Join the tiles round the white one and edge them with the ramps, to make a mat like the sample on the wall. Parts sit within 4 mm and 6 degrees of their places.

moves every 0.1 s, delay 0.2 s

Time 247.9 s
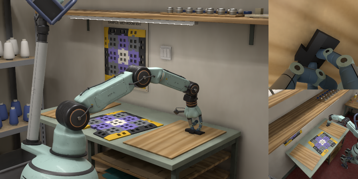C514 R584685771514598515566479572023t500529603i514506648m487506648e504598717

hold
hold
R500495500
R500489500
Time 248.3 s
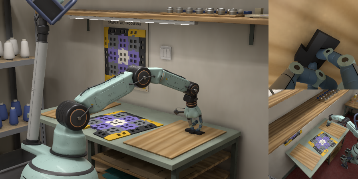C514 R584685771514598515566479572023t500528603i514506647m487506647e504598717

R496484500500498500500
R489483501500495500500
R479485503500488500500
R469488504500481501500
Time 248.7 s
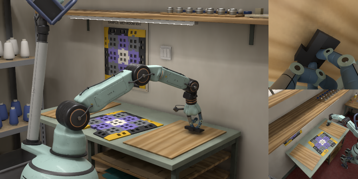C514 R581680771514598516563479575023t500529603i514506647m487506647e502594716

R460489505500475501500
R454491505499471500500
R450492506499469500500
R450494506500469501500
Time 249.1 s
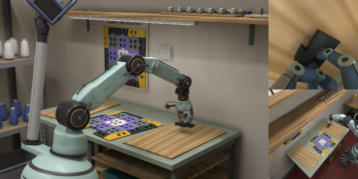C514 R565675773507598519532479592023t500528603i514506647m487506647e494580715

R450495506500469501500
R450496506499469501500
R450497507499469501500
R450498507499469501500
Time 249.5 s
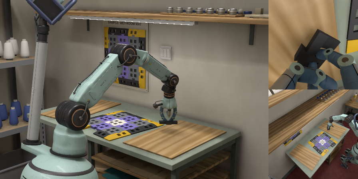C514 R542673776498598520487480597023t500529603i514506647m487506647e484570714

R451499507499469500500
R450499507500469500500
R450499507500469501500
R450500507499469501500
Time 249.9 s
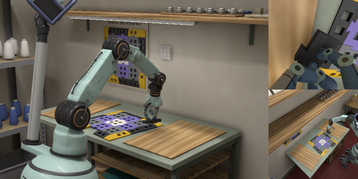C514 R520672779489598516444481580023t500528603i514506647m487506647e476564715

R450500507499469500500
R450501507500470500500
R451502507500470501500
R451502507500469501500
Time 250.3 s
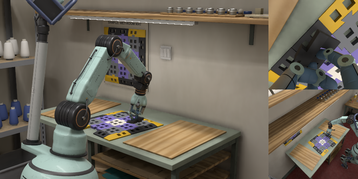C514 R497672782484598509413481546023t500529603i514506647m487506647e468561716

R451503507500470500500
R450504507500470500500
R449504507500469500500
R450505507500469500500
